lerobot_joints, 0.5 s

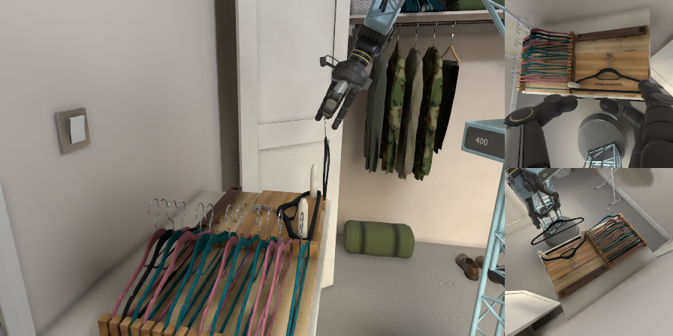R joints -17 49 -89 135 88 75 2, 466 -333 366, 50 0 -86, -46 -84 -27, 36, tips 0 -31 158, 30 95 177, 0 28 160, -30 95 176. Torso joints 636. Base. Camera 948 653 541, -23 -93 -30, -97 25 -1
{"j1.pos": -17.5, "j2.pos": 49.0, "j3.pos": -89.4, "j4.pos": 135.3, "j5.pos": 88.3, "j6.pos": 74.8, "j7.pos": 1.7, "grip.pos": 23, "thumb_x.pos": 0.0, "thumb_y.pos": -30.7, "thumb_z.pos": 158.4, "index_x.pos": 30.3, "index_y.pos": 94.6, "index_z.pos": 176.6, "middle_x.pos": 0.0, "middle_y.pos": 28.1, "middle_z.pos": 160.3, "ring_x.pos": -30.3, "ring_y.pos": 94.8, "ring_z.pos": 175.9, "t1.pos": 636.0, "forward.pos": 0.0, "left.pos": 0.0, "turn_left.pos": 0.0}

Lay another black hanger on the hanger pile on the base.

{"j1.pos": -9.1, "j2.pos": 56.3, "j3.pos": -81.4, "j4.pos": 119.2, "j5.pos": 82.5, "j6.pos": 76.8, "j7.pos": 17.2, "grip.pos": 14, "thumb_x.pos": 0.0, "thumb_y.pos": -24.6, "thumb_z.pos": 156.1, "index_x.pos": 30.3, "index_y.pos": 94.8, "index_z.pos": 176.6, "middle_x.pos": 0.0, "middle_y.pos": 18.5, "middle_z.pos": 155.8, "ring_x.pos": -30.3, "ring_y.pos": 95.3, "ring_z.pos": 175.8, "t1.pos": 634.8, "forward.pos": 0.0, "left.pos": 0.0, "turn_left.pos": 0.0}
